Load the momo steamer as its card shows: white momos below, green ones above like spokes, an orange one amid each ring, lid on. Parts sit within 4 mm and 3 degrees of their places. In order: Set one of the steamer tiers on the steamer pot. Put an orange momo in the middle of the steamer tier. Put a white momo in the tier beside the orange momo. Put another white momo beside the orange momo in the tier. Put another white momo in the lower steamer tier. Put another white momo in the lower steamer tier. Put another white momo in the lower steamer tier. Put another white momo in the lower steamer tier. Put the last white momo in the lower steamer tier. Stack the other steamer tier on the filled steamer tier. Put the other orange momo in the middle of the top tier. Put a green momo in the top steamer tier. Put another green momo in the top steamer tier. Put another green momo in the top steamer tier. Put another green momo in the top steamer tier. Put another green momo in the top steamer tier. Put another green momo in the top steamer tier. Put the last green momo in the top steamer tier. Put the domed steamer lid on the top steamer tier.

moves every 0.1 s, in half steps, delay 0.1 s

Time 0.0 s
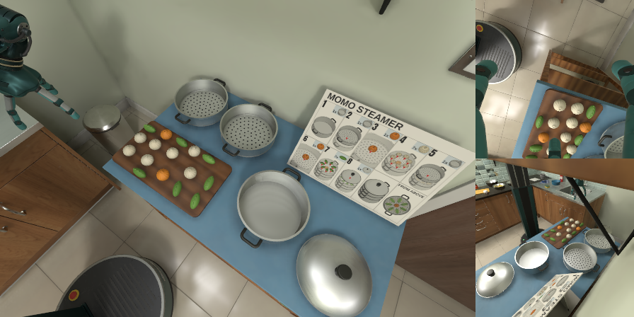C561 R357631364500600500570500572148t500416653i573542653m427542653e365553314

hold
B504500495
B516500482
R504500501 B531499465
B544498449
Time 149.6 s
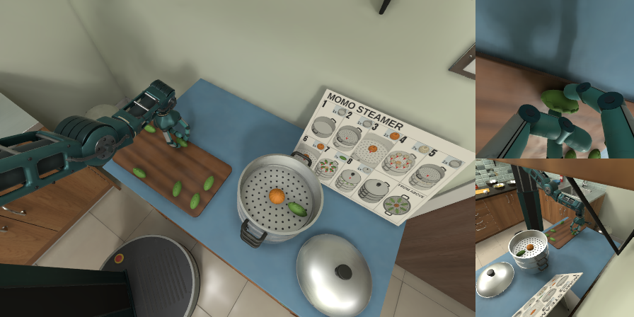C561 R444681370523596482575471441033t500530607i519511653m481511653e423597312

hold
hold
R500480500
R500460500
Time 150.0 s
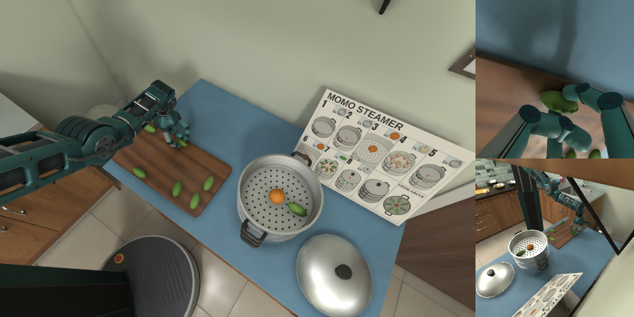C561 R444681370523596482575471441031t500530607i518510652m482511652e423597312

R500442500
R501438498
R501458498
hold
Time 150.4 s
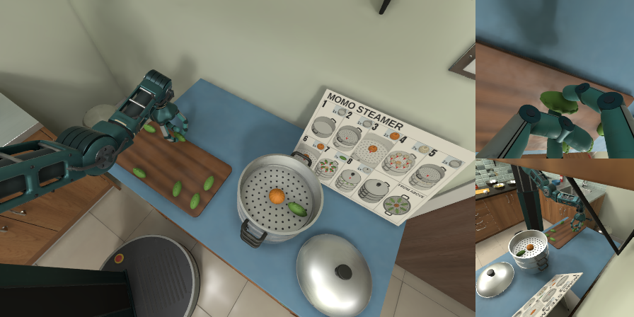C561 R444670370523596483576471441031t500530607i518510652m482510652e421601308

R500498500
hold
R501498498
R508492491501502498500
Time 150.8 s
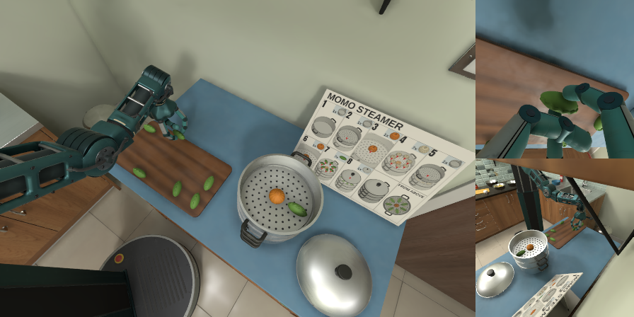C561 R444668370523596482575471441031t500530607i518510652m482510652e421601308

R521480478505506497500
R542460459511512496500
R560442438516518493500
R577424421519524490500
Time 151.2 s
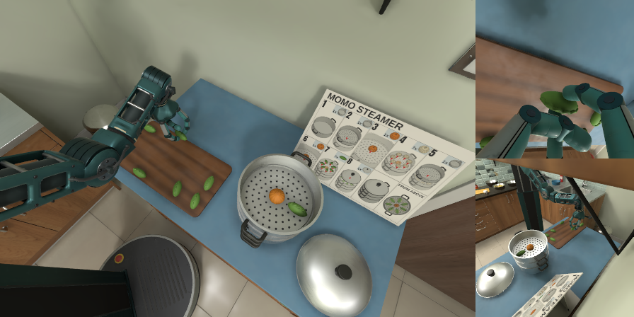C561 R448664366524596485572472437031t500530607i518510652m482510652e422607302

R589414410522528487500
R594410407521528484500
R594412404520528483500
R593414405518530481500
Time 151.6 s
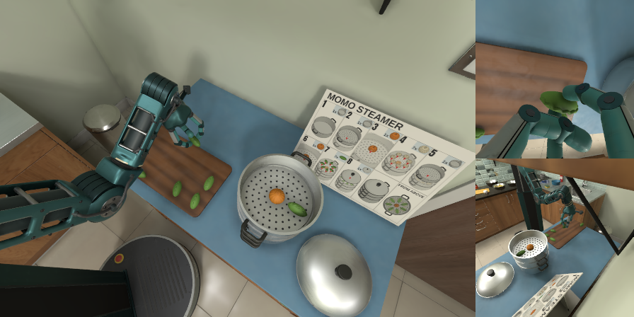C561 R466647348531595496557478421031t500530607i518510652m482510652e425616287

R594418407515530482500
R594436409507528488500
R597454409501528493500
R597474409497530497500
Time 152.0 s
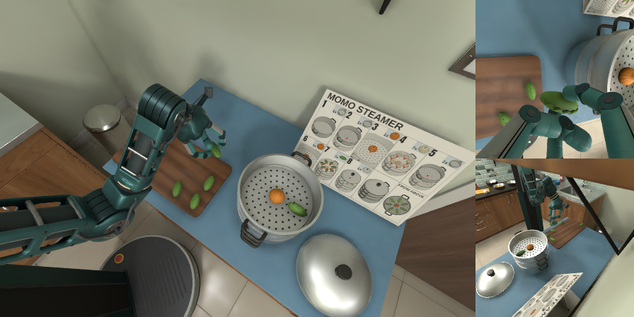C561 R485630329540591499538483409031t500530607i518510652m482510652e432617279

R596492411497530500500
R596514411496528505500
R596530411491528511500
R592544418486526522500
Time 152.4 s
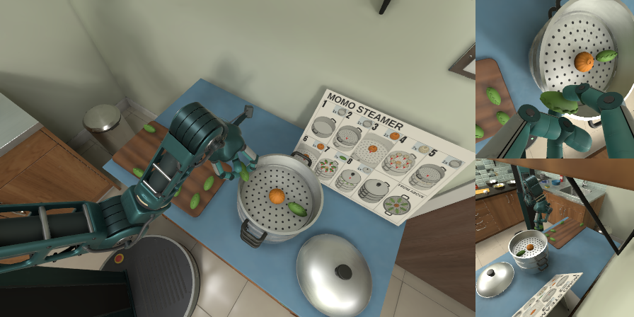C561 R506628310539592489518481403031t500530607i518510652m482510652e442614273

R585552427486524532500
R575556435486520535500
R563554446489516532500
R549548457492512525500
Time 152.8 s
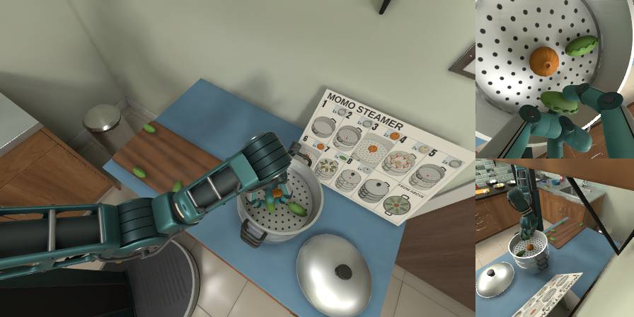C561 R523639294515596475506474404031t500530607i518510652m482510652e457603270

R529540472496508515500
R513532487498504506500
R504520498
R502512501
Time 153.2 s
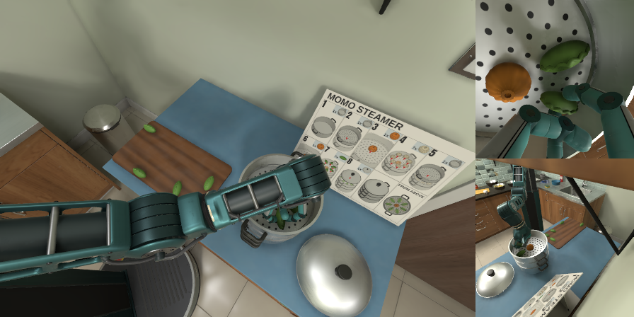C561 R530648287501596470503470405031t500530607i518510652m482510652e467593268

R499506502
hold
hold
hold
